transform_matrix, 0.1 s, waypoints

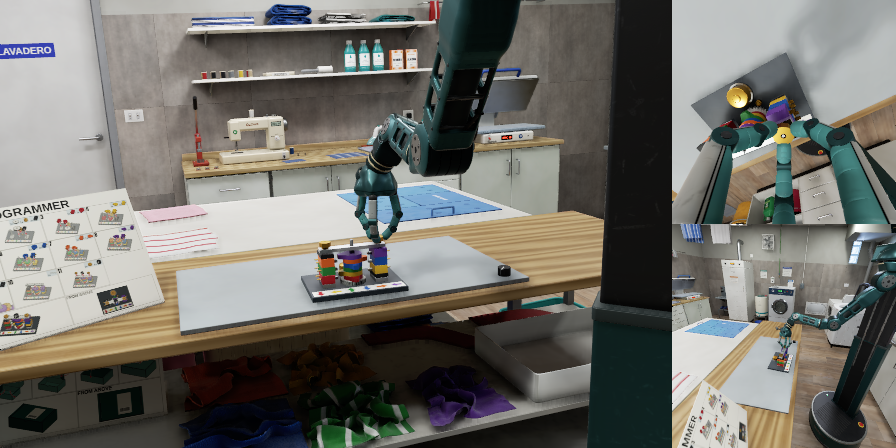R 446 -379 130, 0 0 -100, -97 24 0, 19, tips 0 -18 152, 15 9 152, -15 9 152. Base. Camera -144 789 473, 50 -83 -23, -86 -50 -5
matrix: -0.239 -0.971 0.001 0.446 -0.971 0.239 0.001 -0.379 -0.001 -0.001 -1.000 0.130; gripper: 0.019; thumb: 0.000 -0.018 0.152; index: 0.015 0.009 0.152; middle: -0.015 0.009 0.152
base: 0.000 0.000 0.000

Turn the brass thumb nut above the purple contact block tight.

matrix: -0.347 -0.938 0.002 0.445 -0.938 0.347 0.000 -0.378 0.000 -0.002 -1.000 0.130; gripper: 0.005; thumb: 0.000 0.005 0.139; index: -0.011 -0.007 0.133; middle: 0.012 -0.007 0.132
base: 0.000 0.000 -0.001
